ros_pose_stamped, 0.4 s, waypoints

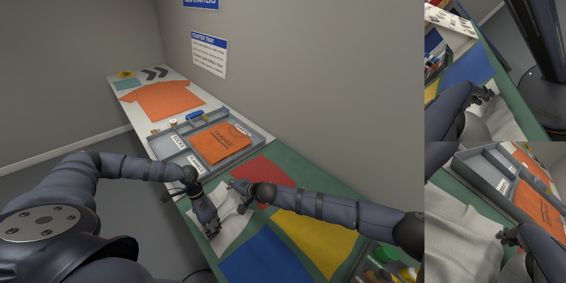R 467 61 30, 1 1 -100, 51 86 2, 96, tips 16 -9 123, 21 106 124, 4 103 126, -13 107 122, -28 104 102. L 307 156 31, -1 -2 -100, 52 85 -2, 96, tips 15 9 123, 21 -106 124, 5 -106 125, -13 -107 121, -28 -104 102. Base. Head 24 44. Camera 126 33 695, 66 29 -69, 41 -91 0
right_pose: {position: {x: 0.4671, y: 0.0614, z: 0.0297}, orientation: {x: 0.267, y: 0.964, z: 0.009, w: 0.004}}
right_gripper: {position: 0.0960}
right_thumb: {thumb_x: 0.0164, thumb_y: -0.0094, thumb_z: 0.1228}
right_index: {index_x: 0.0209, index_y: 0.1057, index_z: 0.1242}
right_middle: {middle_x: 0.0040, middle_y: 0.1025, middle_z: 0.1258}
right_ring: {ring_x: -0.0128, ring_y: 0.1066, ring_z: 0.1216}
right_little: {little_x: -0.0282, little_y: 0.1043, little_z: 0.1023}
left_pose: {position: {x: 0.3072, y: 0.1557, z: 0.0312}, orientation: {x: -0.269, y: -0.963, z: 0.010, w: 0.003}}
left_gripper: {position: 0.0960}
left_thumb: {thumb_x: 0.0153, thumb_y: 0.0092, thumb_z: 0.1229}
left_index: {index_x: 0.0212, index_y: -0.1059, index_z: 0.1241}
left_middle: {middle_x: 0.0048, middle_y: -0.1058, middle_z: 0.1252}
left_ring: {ring_x: -0.0127, ring_y: -0.1067, ring_z: 0.1214}
left_little: {little_x: -0.0284, little_y: -0.1041, little_z: 0.1024}
base: {forward: 0.0000, left: 0.0000, turn_left: 0.000}
head: {pan: 0.419, tilt: 0.767}

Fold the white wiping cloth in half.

right_pose: {position: {x: 0.4664, y: 0.0726, z: 0.0453}, orientation: {x: 0.217, y: 0.976, z: 0.008, w: 0.004}}
right_thumb: {thumb_x: 0.0149, thumb_y: -0.0120, thumb_z: 0.1229}
right_index: {index_x: 0.0208, index_y: 0.1056, index_z: 0.1243}
right_middle: {middle_x: 0.0040, middle_y: 0.1057, middle_z: 0.1253}
right_ring: {ring_x: -0.0127, ring_y: 0.1070, ring_z: 0.1215}
right_little: {little_x: -0.0285, little_y: 0.1041, little_z: 0.1020}
left_pose: {position: {x: 0.2974, y: 0.1310, z: 0.0455}, orientation: {x: -0.215, y: -0.977, z: 0.009, w: 0.002}}
left_thumb: {thumb_x: 0.0149, thumb_y: 0.0121, thumb_z: 0.1229}
left_index: {index_x: 0.0213, index_y: -0.1067, index_z: 0.1239}
left_middle: {middle_x: 0.0038, middle_y: -0.1058, middle_z: 0.1251}
left_little: {little_x: -0.0283, little_y: -0.1044, little_z: 0.1024}
base: {forward: 0.0001, left: 0.0000, turn_left: 0.000}
head: {pan: 0.417, tilt: 0.767}
